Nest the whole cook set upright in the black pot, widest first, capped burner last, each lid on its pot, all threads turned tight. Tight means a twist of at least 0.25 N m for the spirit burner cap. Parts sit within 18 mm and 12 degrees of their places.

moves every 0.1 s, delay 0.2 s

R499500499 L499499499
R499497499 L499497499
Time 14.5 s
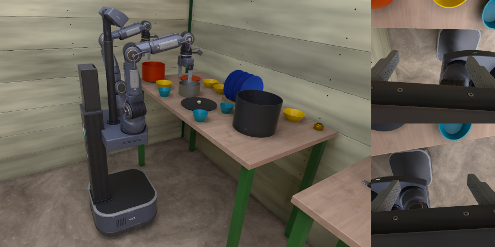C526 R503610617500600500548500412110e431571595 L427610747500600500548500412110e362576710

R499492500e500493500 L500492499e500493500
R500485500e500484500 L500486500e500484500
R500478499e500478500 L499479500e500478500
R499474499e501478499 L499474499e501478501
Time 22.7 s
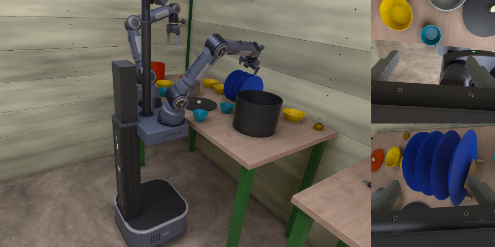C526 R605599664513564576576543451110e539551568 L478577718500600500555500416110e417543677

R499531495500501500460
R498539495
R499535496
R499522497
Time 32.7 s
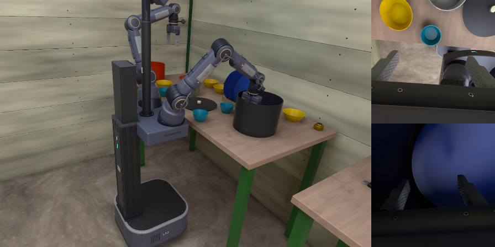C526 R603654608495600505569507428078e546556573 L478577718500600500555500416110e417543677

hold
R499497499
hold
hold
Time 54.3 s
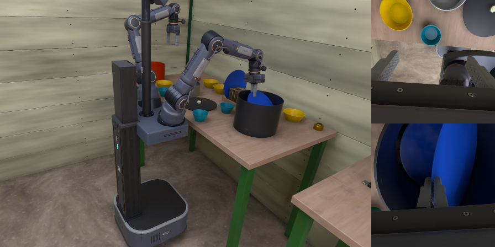C526 R607627605511598485568481429002e534548576 L478577718500600500555500416110e417543677

R499505499
hold
hold
hold
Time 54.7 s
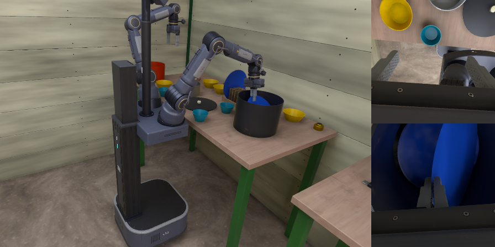C526 R607632604511598485568481429002e536549577 L478577718500600500555500416110e417543677

R500499499501499499540
R502498498502499498540
R504498495501500498540
R507498492500500499540
R509500490500500500540
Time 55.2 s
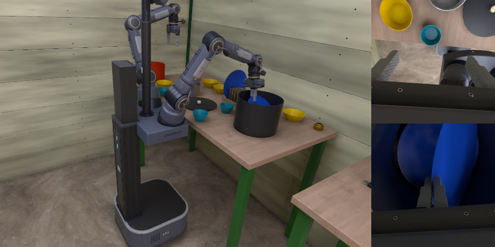C526 R607632604512598486568481429002e535549576 L478577718500600500555500416110e417543677

R508501490500500500540
R503502495501500500540
R498503501501500501500
R493506505502500502500
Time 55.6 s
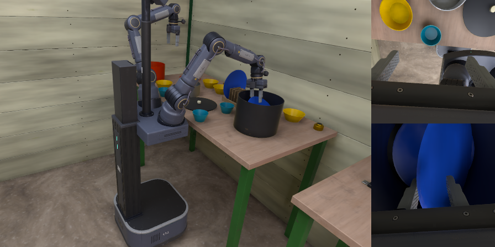C526 R611632601513598486568481429043e537550575 L478577718500600500555500416110e417543677

R491510507503500503500
R491513508504500504500
R492516508505500504500
R492517507505500504500
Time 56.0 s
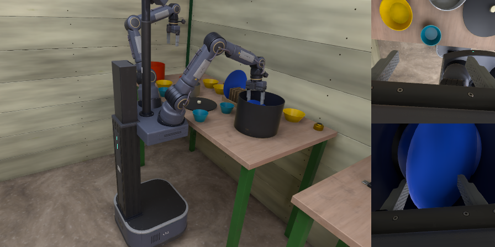C526 R609635602510599489568485429078e537550575 L478577718500600500555500416110e417543677

R492518506505500504500
R492518506504500504500
R493517506504500504500
R493518505505500505500
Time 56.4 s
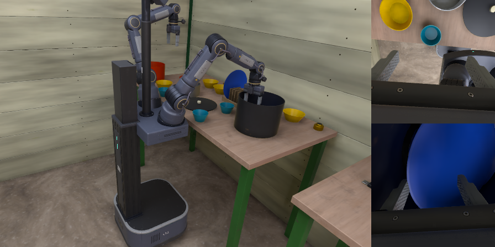C526 R606642606504600496569494428078e540552575 L478577718500600500555500416110e417543677

R494518504505500504500
R494517504504500504500
R495514504504500503500
R497508503503500503500
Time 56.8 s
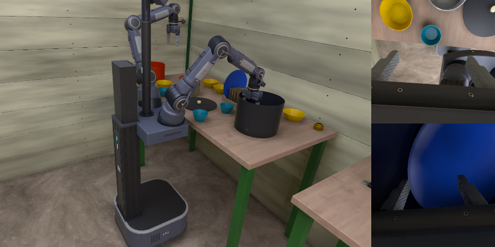C526 R604650608498600502569503428078e543554576 L478577718500600500555500416110e417543677

R498499501
R499488500
R499481499
R500481498
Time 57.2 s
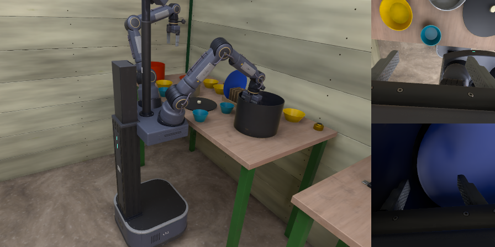C526 R603654609494600506569509428078e545556576 L478577718500600500555500416110e417543677

R500487498
R500493499
hold
hold
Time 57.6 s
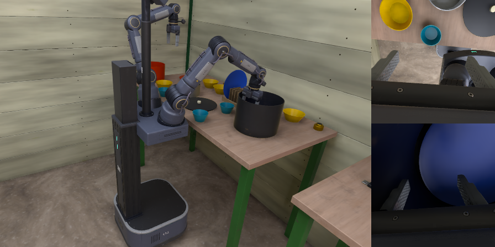C526 R603647609494600506569509428078e543554574 L478577718500600500555500416110e417543677

hold
R499496499500500500460
R499490499500500500460
R499479500500500500460
R499468500
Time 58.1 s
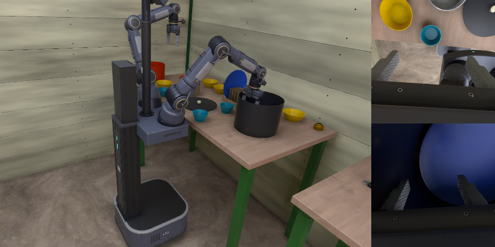C526 R603646609494600506569509428078e543554574 L478577718500600500555500416110e417543677

R499458500500500500460
R499451500501500500472
R498449503
R497449509502500499500
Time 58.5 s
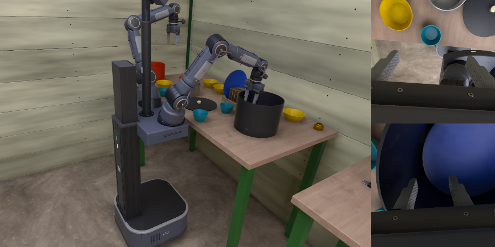C526 R603634609494600506569509428044e539551573 L478577718500600500555500416110e417543677

R494456523506500498500
R490462538510500497500
R487472552514500496500
R485480560516500495500
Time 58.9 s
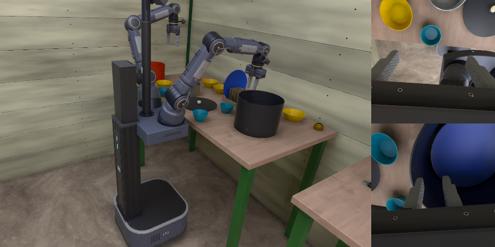C526 R602614614496599511569511428030e535549571 L478577718500600500555500416110e417543677

R483486566518500495500
R484490566518500495500
R484493566518500495500
R484495567518500495500
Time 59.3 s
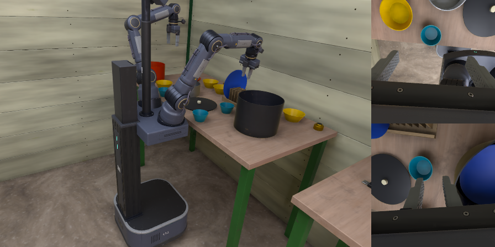C526 R596605638502595532570521432030e532547573 L478577718500600500555500416110e417543677

R484499565518501495500
R483502565518501495500
R483506564518500494500
R485512561517500494500
